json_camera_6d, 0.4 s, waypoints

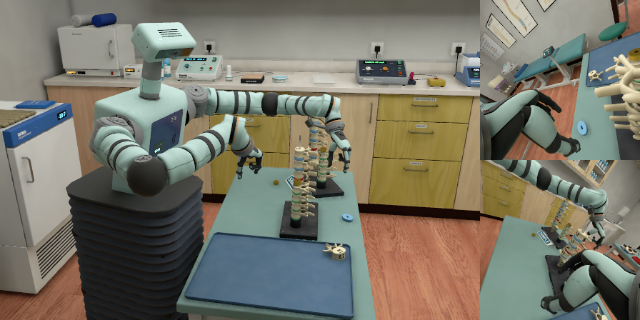R 25 39 1332, -15 83 55, 80 -23 56, 31, tips 13 9 105, 12 69 105, 5 37 62. L 319 21 1456, -11 95 30, -55 -30 77, 36, tips 12 -6 104, 13 -73 105, 6 -36 62. Base. Camera 724, -1 -93 -36
{"right": {"position": [0.025, 0.039, 1.332], "rotation": [-0.582, -0.517, 0.628, 0.800, -0.226, 0.556], "gripper": 0.031, "thumb": [0.013, 0.009, 0.105], "index": [0.012, 0.069, 0.105], "middle": [0.005, 0.037, 0.062]}, "left": {"position": [0.319, 0.021, 1.456], "rotation": [-0.826, 0.083, -0.558, -0.554, -0.304, 0.775], "gripper": 0.036, "thumb": [0.012, -0.006, 0.104], "index": [0.013, -0.073, 0.105], "middle": [0.006, -0.036, 0.062]}, "base": [0.000, 0.000, 0.000]}

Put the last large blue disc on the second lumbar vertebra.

{"right": {"position": [0.025, 0.039, 1.331], "rotation": [-0.583, -0.518, 0.627, 0.800, -0.227, 0.556], "gripper": 0.031, "thumb": [0.013, 0.009, 0.105], "index": [0.013, 0.070, 0.105], "middle": [0.005, 0.036, 0.061]}, "left": {"position": [0.356, 0.154, 1.463], "rotation": [-0.959, 0.112, -0.259, -0.282, -0.344, 0.896], "gripper": 0.036, "thumb": [0.012, -0.006, 0.104], "index": [0.013, -0.073, 0.105], "middle": [0.006, -0.036, 0.061]}, "base": [0.000, 0.000, 0.000]}
